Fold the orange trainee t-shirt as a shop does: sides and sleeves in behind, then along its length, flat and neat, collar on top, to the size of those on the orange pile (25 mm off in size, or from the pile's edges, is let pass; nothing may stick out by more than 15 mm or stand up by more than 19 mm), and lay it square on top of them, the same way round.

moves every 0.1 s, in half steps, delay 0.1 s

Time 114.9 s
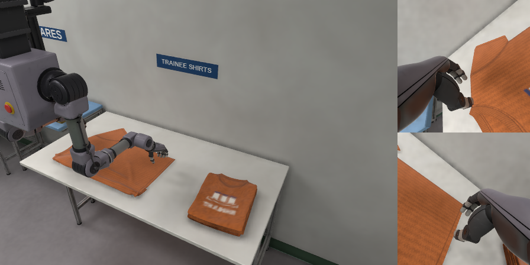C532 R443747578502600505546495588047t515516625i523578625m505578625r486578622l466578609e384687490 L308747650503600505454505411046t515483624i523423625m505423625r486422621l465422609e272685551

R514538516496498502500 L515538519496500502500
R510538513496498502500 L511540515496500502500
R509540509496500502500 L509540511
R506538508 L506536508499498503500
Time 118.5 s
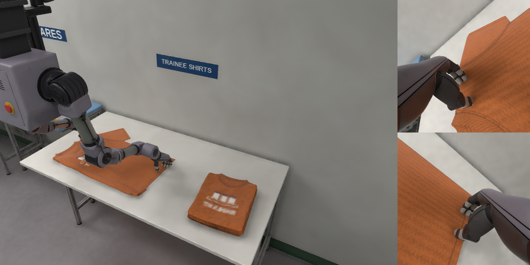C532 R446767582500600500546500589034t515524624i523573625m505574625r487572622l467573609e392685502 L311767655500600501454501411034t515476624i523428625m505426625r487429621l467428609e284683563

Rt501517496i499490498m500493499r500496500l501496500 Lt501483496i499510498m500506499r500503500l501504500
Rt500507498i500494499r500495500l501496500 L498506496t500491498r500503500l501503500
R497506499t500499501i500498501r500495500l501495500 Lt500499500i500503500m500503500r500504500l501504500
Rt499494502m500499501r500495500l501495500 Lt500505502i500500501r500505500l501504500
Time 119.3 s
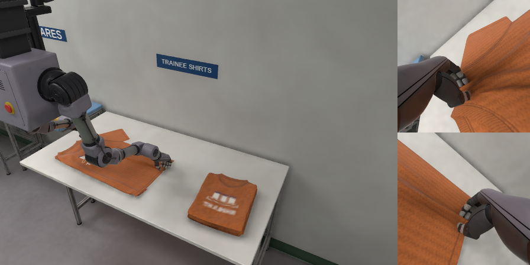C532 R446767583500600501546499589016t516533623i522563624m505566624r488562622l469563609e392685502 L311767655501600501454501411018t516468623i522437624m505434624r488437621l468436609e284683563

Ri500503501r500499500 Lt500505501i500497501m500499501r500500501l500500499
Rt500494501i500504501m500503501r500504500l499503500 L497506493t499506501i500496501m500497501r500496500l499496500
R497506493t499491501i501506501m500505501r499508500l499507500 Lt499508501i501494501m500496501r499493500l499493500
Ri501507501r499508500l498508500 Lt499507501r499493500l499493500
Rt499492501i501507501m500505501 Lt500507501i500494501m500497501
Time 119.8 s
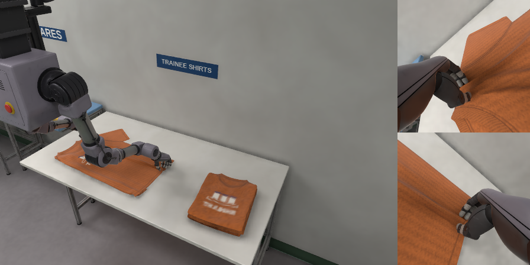C532 R446767583500600501546499589023t515529623i522566625m505567625r487567622l468567610e392685502 L311767655500600501454501411025t515472623i522433625m505432625r487433622l468432609e284683563

Rt500493501 Lm500497501r500498500
Rt500496501i500502500m500501501r500499500l500499500 Lt500500501i500498501m500499501r500503500l501502500
Rt500499501m500501501 Lt500493499i500502500m500501500r501506500l501506500
Rt500507499i500497499m500499500r500495500l501495500 Lt501486497i500506499m500503499
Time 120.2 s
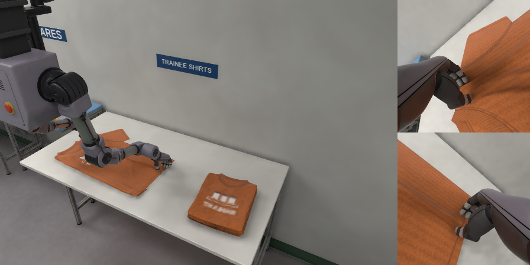C532 R446767583500600501546499589031t515524624i522569625m505569625r487570622l467571609e392685502 L311767655500600501454501411029t515475624i522431625m505431625r487431622l467430609e284683563

Rt501515497i499493499m500497499l501495500 Lt502482495i499509498m500505499
R496506495t502519495i499491498m500496499r500496500 L498506495t501490497i500506498m500503499
Rt501513497 Lt500498500i500502500m500502500r500502500l500502500
R498506496t501511496i499493498m500496499r500497500l501497500 L497506497
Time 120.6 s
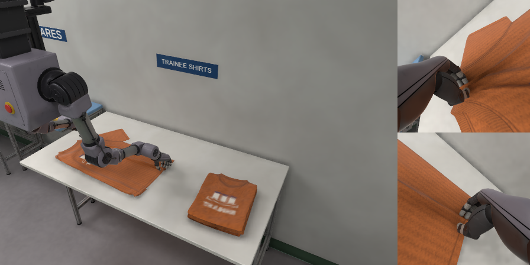C532 R446767582500600500546500589010t516539621i522562624m505566624r488565622l468566610e392685502 L311767655500600501454501411008t516460620i522438623m505435624r488436622l468435609e284683563

Rt500504499i500496500m500497500r500497500
R499506498t500499501i500499501m500499501r500497500l501497500 Lt500502501r500502500l500502500
Rt499494503i500501501r500498500 L496508495t499503502m500500501r500502500
Rt499494503r500497500l501497500 Lt499505502i500498501
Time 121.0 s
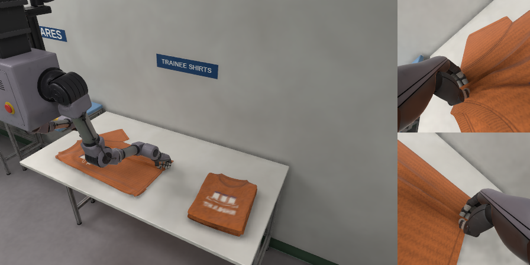C532 R446767583500600501546499589003t516542620i522559624m505562623r488562622l469562610e392685502 L311768655501600501454501411010t516462622i522439624m505436624r488438622l469437609e284683563

R498508495t499494502i500502501m500501501 Li500497501m500499501l500501500
Rt499494502i500502501 L498506495t500502501i500499501m500500501r500502500l500502500
Rt499492502i500503501r500502500l500502500
Rt499491503m500500502r500504500l499504500 L498508495t500496499i500502500m500502500
Rt500496502i500502501m500502501r500499500l500500499 Lt501488496i500506498m500504499
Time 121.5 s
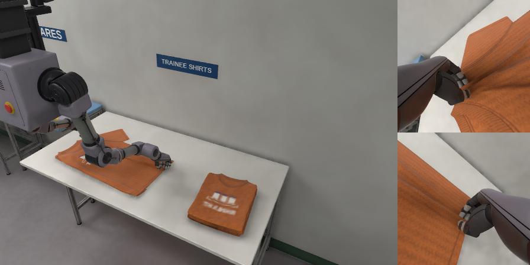C532 R446767583500600501546499589008t516538622i522560624m505562624r488561622l469562610e392685502 L311767655500600501454501411011t516464623i522439624m505437624r488441622l469440609e284683563

R497508493t500502500i500499500m500501500r500498500l500498500 Lr500501500l500501500
Rt500505499i500497500m500501500r500497500l501497500 Lt501493498i500504499
Rt501510497i500494499m500498500r500498500 Lt501488495i499507498m500504499
R498506495t501514494i499492497m500496499 Lt502484493i499509497m500505499r500501500l500501500
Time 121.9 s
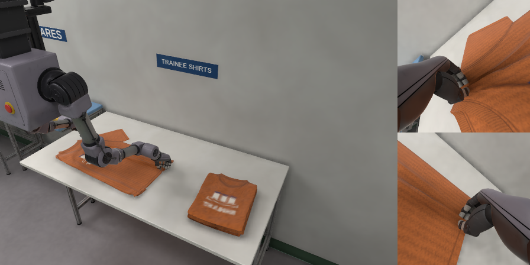C532 R446767583500600501546499589003t516542622i521558624m505562624r488559622l469560609e392685502 L311767655500600501454501411004t516459622i522441624m505439624r488441622l469440609e285683563

Rt502519491i499489495m500494498r500498500l500498500 Lt502481491i499512496m500506498r500502500
Rt502519491i499489495m500494498 Lt503480491l500501500
R498506495i499488496 Li499512496m500506498
R498508495 Lt503479490i499513496r500502499l500501500
Rt502519490i499487495m500494498r500499500l500499500 Lm500507498l500502500
Ri499487495m500493498 Lt503479490i499514495r500502499
R498506495 Lt503478490m500508498r500502500
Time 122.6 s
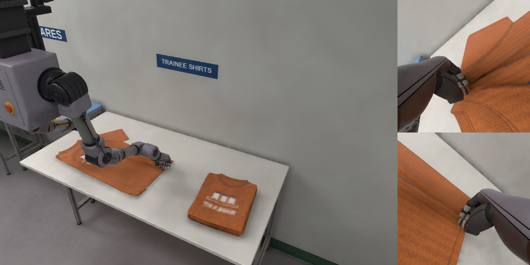C532 R446767583500600501546499589000t516544621i521558624m505560624r488556622l470557609e392685502 L311767655501600501454501411002t516458622i521441624m505441624r488443622l470443609e285683563

Rt503520490 Ll500501500
Ri499486495r500499500l500499500 Li499514495m500508497r500502500
R498508496 Lt503477489i499515495r500503499l500501500
Ll500501500
Rt503521490 Lm500508497l500501500
Rm500493498 Li499515494l500501500
Lt503476488m500508497r500502500
Ri499485494r500499500l500499500 Ll500501500
R497502493t503522489m500493497 L495504494496500502500
R496494491496500500500 L494494492
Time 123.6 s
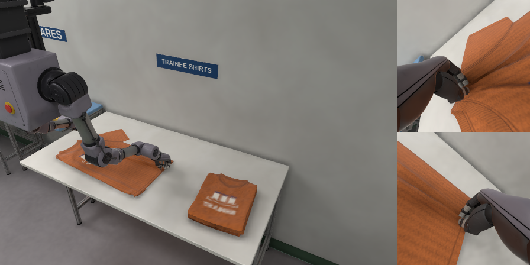C532 R446767582500600501546499589000t516544622i521558625m505559625r489554622l470556609e392685502 L311767655500600500454500411001t516458622i521442625m505442625r489445622l470445609e284683563

R496484491494500501500 L494484492495500504500i499516494m500508496r500502499
R497474493 L495476494
R497472493498500501500 L496472495496500502500
R495474489496500502500 L494472492496500502500t503476488
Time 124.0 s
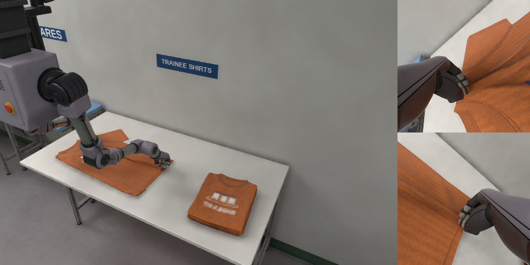C532 R445762581499600498546502589000t516544622i521559625m505559624r489554622l470555609e390686499 L310763653498600497454497411000t516457622i521442625m505442625r489446622l470446609e282684560

R494472487495500502500 L493470490496500502500r500502500l500501500
R495470485495500502500 L492470488495500502500
R493470484495500502500 L492470486495500502500m500509496
R491468480493500503500 L490470483493500503500
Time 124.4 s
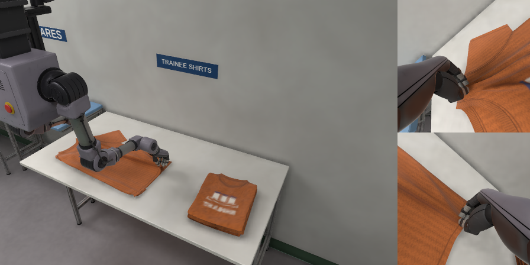C532 R444756577498600494546506589000t516544622i521558625m505559624r489554622l470555609e388686495 L308756651497600494455493411000t516457622i521442625m505442625r489446622l471446609e279684557

R490468478493500503500 L490468483493500503500
R490468478493500503500 L489468481493500503500
R488470477492500506500 L488468479493500503500
R487468475492500506500 L487468475491500504500
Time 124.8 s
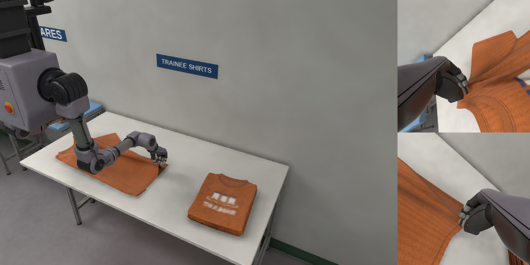C532 R441749572495599489546512588000t516544622i521558625m505559624r489554622l470555609e386687492 L306749646494599489455488412000t516457622i521442625m505442625r489446622l471447609e275685554

R488466473491498504500 L487466475491500504500
R485466472493498503500 L486466473491500504500
R485466472493500503500 L485468472493500503500
R484470470491500504500 L485468472493500503500
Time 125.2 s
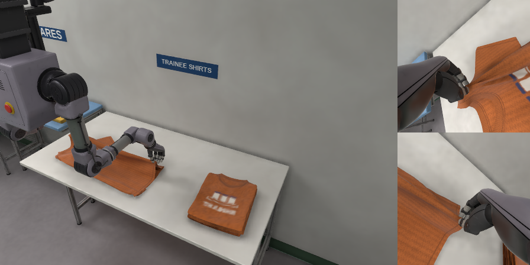C532 R438741566492598483545518588000t516544622i521558625m505559624r489554622l470555609e384687487 L303741640491598483455481412000t515457622i521442625m505442625r489446622l471447609e271685551

R484468470492500506500 L485468472491500504500
R483468468492500506500 L485466472491502504500
R483468466491500504500 L483468468491502504500
R483468466491500504500 L483468468491500504500
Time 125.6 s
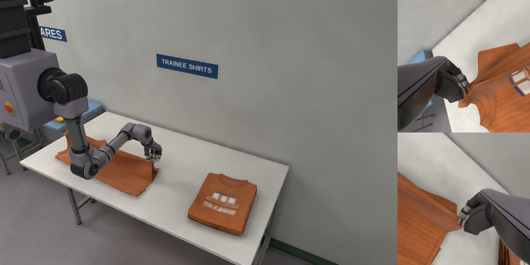C532 R434734559489597478544525586000t516544622i521558625m505559624r489554622l470555609e382687484 L299734633488597478455475414000t516457622i521442625m505442625r489446622l471447609e266684548

R483468466493500503500 L483468468493500503500
R485470467493500503500 L484468470493500503500
R483470466493500503500 L483470468493500503500
R483470468493500503500 L484470470493500503500
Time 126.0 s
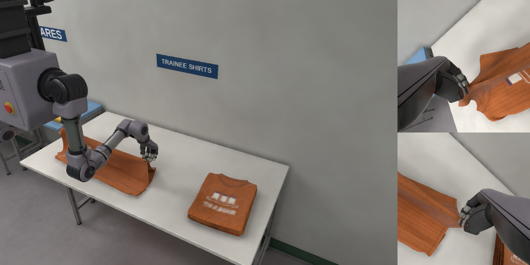C532 R430728551487595473544530585000t516544622i521558625m505559624r489554622l470555609e380687480 L296727626486595473456470415000t515457622i521442625m505443625r489446622l471447609e260683545

R483470466494500505500 L483470468493500503500
R483472466494500505500 L484470470493500503500
R485472467493500503500 L484472470493500503500
R484472470493500503500 L485472472495500502500
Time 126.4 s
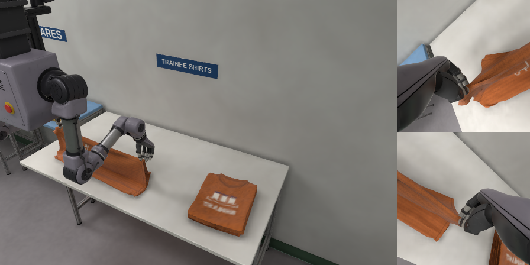C532 R427721543485594469543535583000t516544622i521558625m505559624r489554622l470555609e378686476 L292721619484593469457464417000t515457622i521442625m505443625r489447622l471447609e253681543

R484474470493500503500 L484474470495500502500
R484474470495500502500 L485474472495500502500m500508497
R485476472495500502500 L485476472495500502500
R486478473495500502500 L486478473495500502500i499516493
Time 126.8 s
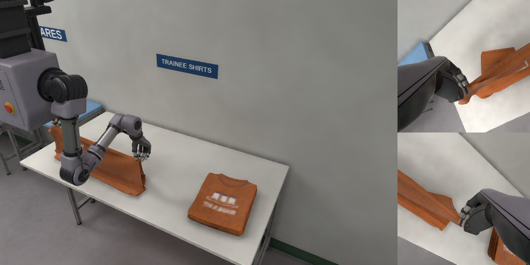C532 R423715537483592465542539582000t516544622i521558625m505559624r489554622l470555609e376685473 L289715613482592465458461418000t515457622i521442625m505443625r489447622l471447609e246677542

R488478473495500502500 L487480475495500502500t503476488
R489480474 L489480476495500502500
R488482477496500502500 L488482479
R488484479496500502500 L489482481496500502500
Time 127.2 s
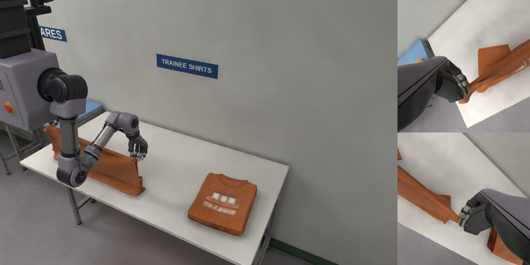C532 R420711531482591463542542581000t516544622i521558625m505559624r489554622l470555609e374685471 L286711607480591463459458419000t515457622i521442625m505443625r489447622l471447609e239673541

R489486481497500503500 L490484483496500502500
R492486482497500503500 L493486484m500509496
R496490486 L494490487498500501500
R496496495498500501500 L498496495
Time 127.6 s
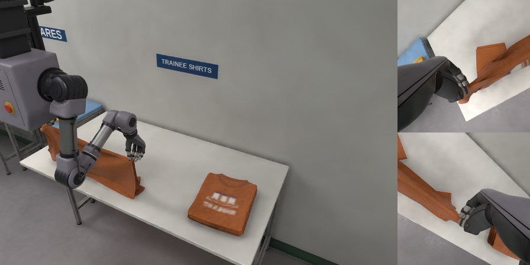C532 R418708527480590461541544580000t516544622i521558625m505559624r489554622l470555609e374684468 L284708604479590461459456420000t515457622i521442625m505443625r489447622l471447609e233669541

R500498500
L500500500
hold
hold
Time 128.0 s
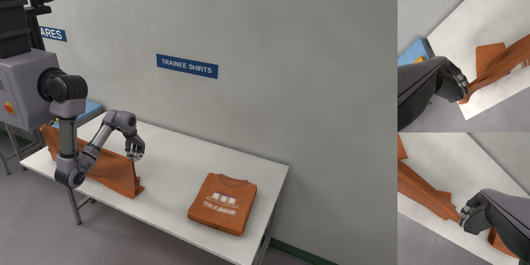C532 R418708527480590461541544580000t516544622i521558625m505559624r489554622l470555609e374684469 L284708603479590461459456420000t515457622i521442625m505443625r489447622l471447609e233669541

hold
hold
hold
hold
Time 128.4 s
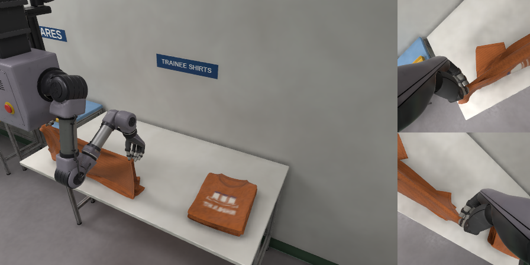C532 R418708527480590461541544580000t516544622i521558625m505559624r489554622l470555609e374684469 L284708603479590461459456420000t515457622i521442625m505443625r489447622l471447609e233669541

hold
hold
hold
hold
hold
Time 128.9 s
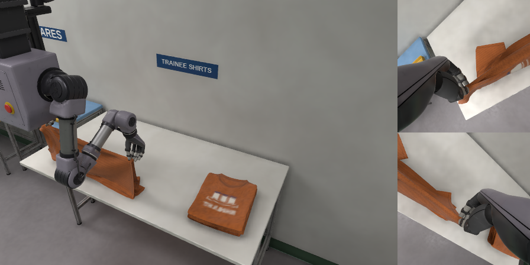C532 R418708527480590461541544580000t516544622i521558625m505559624r489554622l470555609e374684469 L284708603479590461459456420000t515457622i521442625m505443625r489447622l471447609e233669541

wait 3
R502508504502500499500 L502504505
R504514509505500498500 L506508513501500497500
R505520511507500497500 L507512516
R506522513507500497500 L508512518502500499500
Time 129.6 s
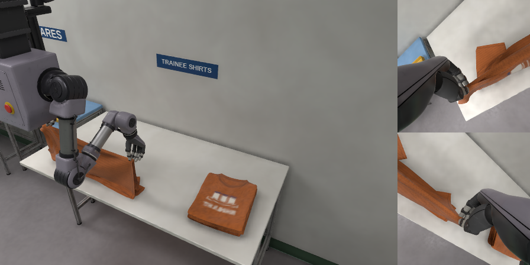C532 R419710529481591463542542581000t516544622i521558625m505559624r489554622l470555609e373684467 L285709605480590461459456420000t515457622i521442625m505443625r489447622l471447609e235671542

R508524514507500497500 L511514519504500498500
R509526516506500495500 L512516523
R508526518506500495500 L511518524502500499500
R510526522509500496500 L513520525502500499500
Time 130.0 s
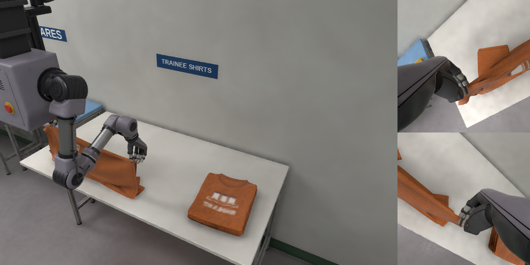C532 R421716532484593467543537583000t516544622i521558625m505559624r489554622l470555609e372684467 L287713610481591462458458419000t515457622i521442625m505443625r489447622l471447609e243676542

R512526523511500495500 L514522527504500498500
R512528523511500495500 L514522527
R511530526511500495500 L513524529
R514528527512500492500 L515524528502500499500
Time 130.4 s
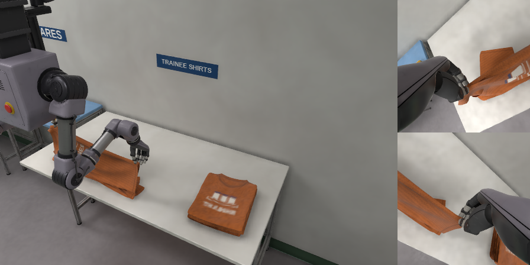C532 R423722537487596474544529585000t516544622i521558625m505559624r489554622l470555609e373684466 L290717615482591464458460419000t515457622i521442625m505443625r489447622l471447609e251680544

R515526528512500492500 L515524528504500500500
R513526529513500494500 L513526529504500500500
R516526530515500493500 L516528530504500498500
R518526529515500493500 L516526530
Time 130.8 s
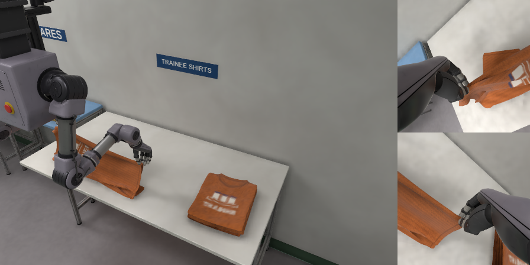C532 R427728544491598483545519587000t516545622i521559625m505559624r489554622l470555609e373684467 L294723622483592465458461418000t515457622i521442625m505443625r489447622l471447609e259682547

R516524530513500494500 L513526529504500498500i499517493
R517522532512500492500 L515526528
R515522533512500492500 L514526527504500498500
R514520531515500493500 L514524527504500498500
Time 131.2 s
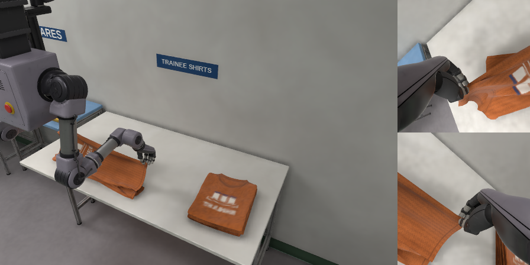C532 R431733551496600492545509589000t516545622i521559625m505559624r489554622l470555609e374685469 L297729628484593467457463417000t515457622i521442625m505443625r489447622l471447609e265684550

R516518530513500494500 L514524527505500498500
R516518530513500494500 L514524527
R515516528513500494500i499484494 L511522526504500498500
R514516527511500495500 L511522524504500498500
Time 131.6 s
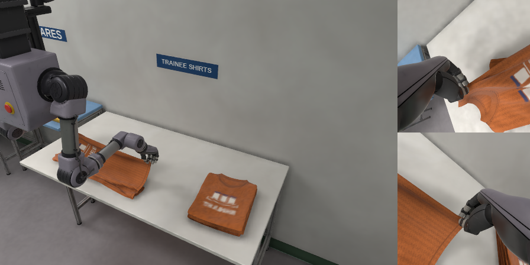C532 R434737558501600501545499589000t516545621i521559625m505559624r489554622l470555609e376685471 L300734634485594469457466417000t515457622i521442625m505443625r489447622l471447609e270684553

R514514527510500493500 L509520520504500500500
R513512525510500493500m500493497 L511518519504500500500
R511510524509500496500r500499500 L510518517504500498500
R512508521507500497500 L509516516504500498500
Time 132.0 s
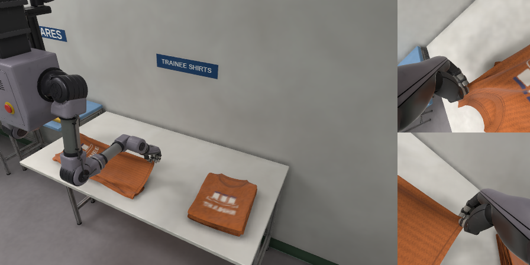C532 R437740564505600508545491589000t516545621i521559625m505559624r489554622l470555609e377686474 L302739639486595472457468416000t515457622i521442625m505443625r489447622l471447609e274684556

R510508517507500497500l500499500 L507514515
R509506516507500497500 L506512513502500499500
L503506507
R502500504
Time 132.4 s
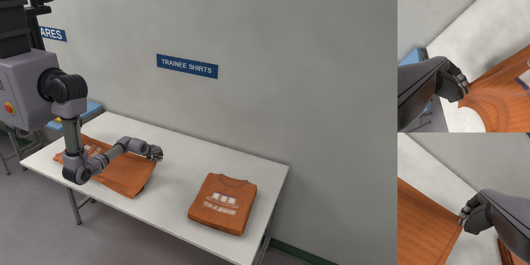C532 R439742568507599513545485588000t516545621i521559625m505558624r489553622l470555609e378686476 L304742641486595473456470415000t515457622i521442625m505443625r489447622l471447609e276684558

L500500500502500499500
hold
hold
hold
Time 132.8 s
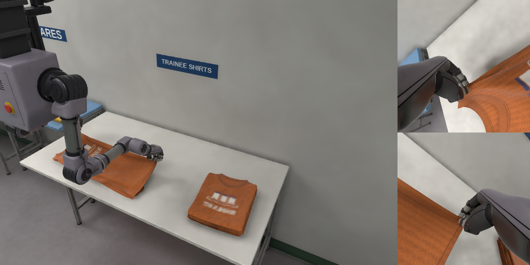C532 R439742568507599513545485588000t516545621i521559625m505558624r489553622l470554609e378686476 L304742642487596474456470415000t515457622i521442625m505443625r489447622l471447609e275684557

hold
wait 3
R496504495502500499500 L499500498
R493506490
R491510484504502498500 L498500495
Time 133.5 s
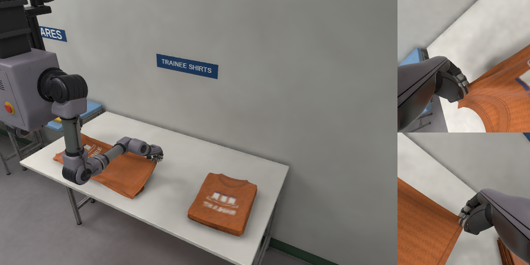C532 R438742567507599514545484588000t516545621i521559625m505558624r489553622l470554609e378686475 L304742641487596474456470415000t515457622i521442625m505443625r489447622l471447609e275684557

R492510482 L499500494502498499500
R488514477504500498500 L498500495
R488514477505500498500 L499500494502500499500
R485516476505500498500 L499498494
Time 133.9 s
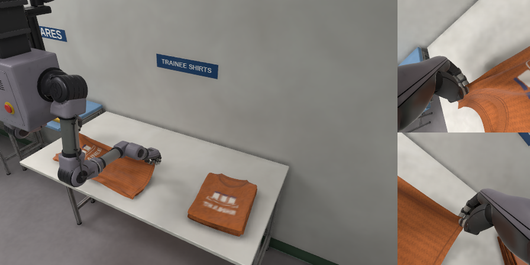C532 R436745563509598517545481587000t516545621i521559625m505558624r489553622l470554609e375685470 L303742640487596475457472414000t515457622i521442625m505443625r489447622l471447609e274684555

R484518474505500498500 L499500492502500499500
R486518473507500497500 L497500493
R486518473507500497500 L497500493502500499500
R487516475505500496500i499483493 L499500492504500498500
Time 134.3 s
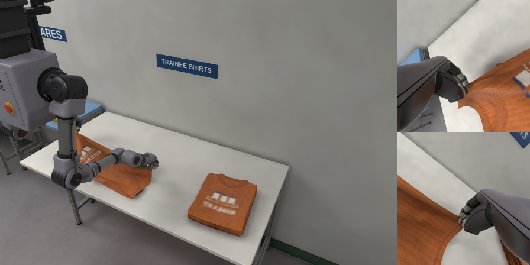C532 R433749558511597522545475586000t516545621i521559625m505558624r489553622l470554609e372683465 L303742638488596476457473414000t515457622i521442625m505443625r489447622l471447609e273685553

R487518475505500498500 L499500494
R487516475505500498500 L498500495
R488514479 L498498495502500499500
R488512483504500498500
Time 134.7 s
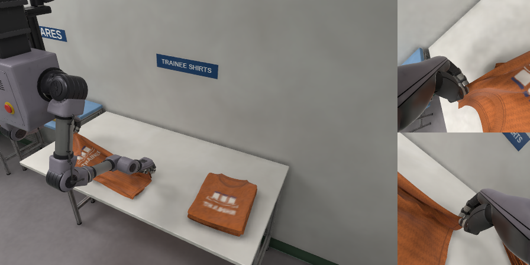C532 R430752553513596525544472585000t516545621i521559625m505558624r489553622l470554609e369682461 L303742637488597477456475414000t515457622i521442625m505443625r489447622l471447609e272685551

R491512484 L498500496
hold
hold
hold
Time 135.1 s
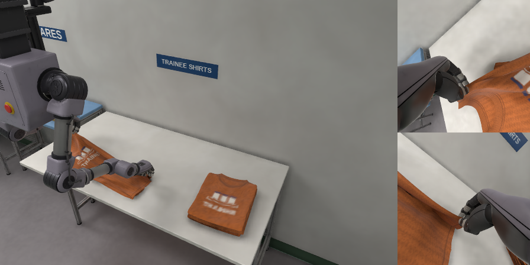C532 R429753551513596526544471585000t516545621i521559625m505558624r489553622l470554609e368681459 L302742637488597478456475414000t515457622i521442625m505443625r489447622l471447609e272685550

R500500500
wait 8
R498502495 L501500497
R495502489496500502500
R493504485495500502500 L500502496
R492504486495500502500 L500502496
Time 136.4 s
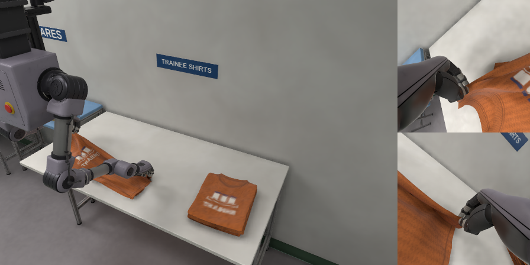C532 R428754549513596524544472585000t516545621i521559625m505558624r489553622l470554609e368680458 L302742636488597478456475414000t515457622i521442625m505443625r489447622l471447609e272685550

R490506483493500503500 L500500496
R489506481493500503500 L499500494
R489506481493500503500 L501502493
R488506479493500503500 L502502495
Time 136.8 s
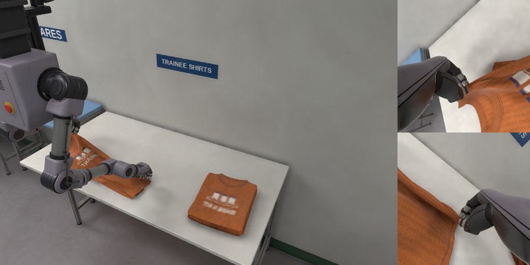C532 R426755545510597520545478587000t516545621i521559625m505558624r489553622l470554609e366679456 L302742635488597478456475414000t515457622i521442625m505443625r489447622l471447609e272685549

R491504480493500503500 L500500496502502499500
R493504484493500503500 L500500496
R492504486495500502500 L500502496
R493504490496500502500 L500500496
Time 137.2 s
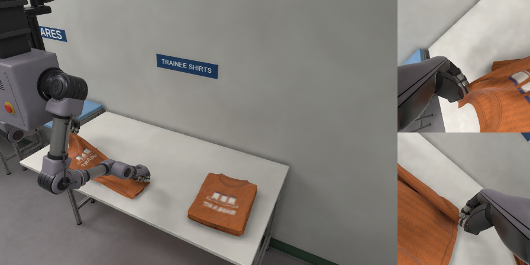C532 R424756541508599515545483588000t516545621i521559625m505558624r489553622l470554609e365678455 L303742634489597479456476414000t515457622i521442625m505443625r489447622l471447609e271685547

hold
R499502498
hold
hold
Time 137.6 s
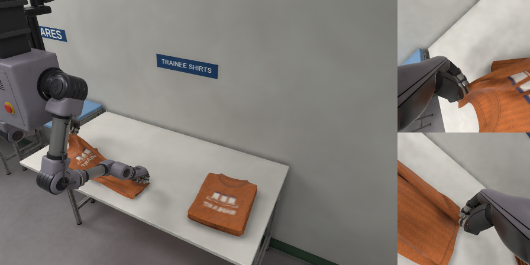C532 R423757540508599514545485588000t516545621i521559625m505558624r489553622l470554609e365678454 L303742634489597478456476414000t515457622i521442625m505443625r489447622l471447609e271685547

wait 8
R499504498499500503500t502519491i499485494m500494498r500501500l500501500
R498508496t501508497i499491497m500497499r500503500l499503500
R500508496t500491502i500501500m500503501r499508500l498508500
R498506496t499490502m500501500r499506500l499506500
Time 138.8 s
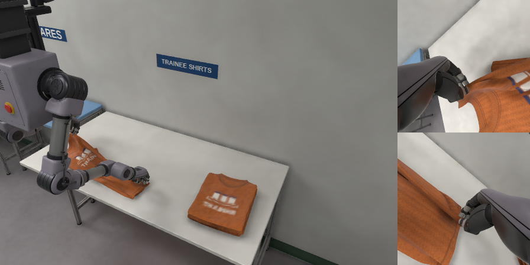C532 R423758539506599513546485588000t516544622i521558625m505559625r488556622l470558609e366678454 L303742634489597478456476414000t515457622i521442625m505443625r489447622l471447609e271685547

R498504496t499485502i500505500m500504500r499507500l499506500
R498502496t499492502i500502500m500501500r500502500l500501500
R499496498t500494501i500504500m500504500r500504500l499504500
R500488500498500501500m500502500r500502500l499502500
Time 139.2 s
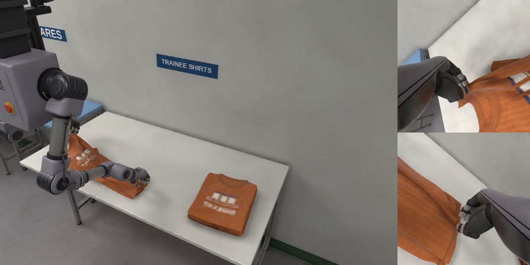C532 R423758539506599513546485588016t515531624i522562625m505562625r488562622l469563609e365678454 L303742634489597478456476414000t515457622i521442625m505443625r489447622l471447609e271685547

R501480502496500502500t500496500i501506500m500505500r500505500l499506500
R502472505495500502500t500499500i500502500m500501500r500501500l500501500
R504466514493500503500t500496500i500504500m500504500r500504500l499504500
R508464523491498504500t500494500i501505500m500506500r499506500l499506500
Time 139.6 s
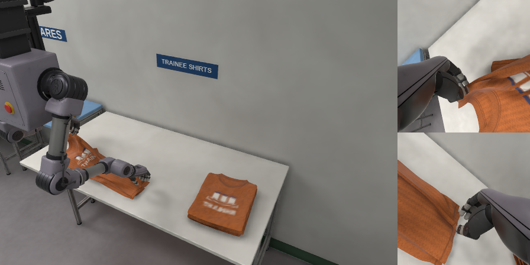C532 R423753540505599509546490588023t515528624i522566625m505566625r488566622l468567609e365678454 L303742633489597478456476414000t515457622i521442625m505443625r489447622l471447609e271685547

R510468537492498506500t500490500i501509500m500510500r499510500l498509500
R513476549492500506500t500489500i501511500m500511500r499511500l498510500
R515484559491500504500t500491500m500508500r499508500l498508500
R516494561491500504500
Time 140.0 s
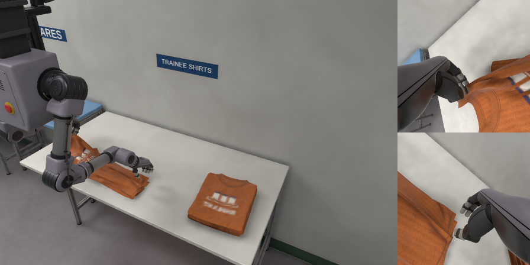C532 R426747549501600503545497589046t515516624i523578625m505578625r486578622l465578609e368682464 L303742634489597479456476414000t515457622i521442625m505443625r489447622l471447609e271685547

R515504559493500503500
R512508552
R508508538
R506508524
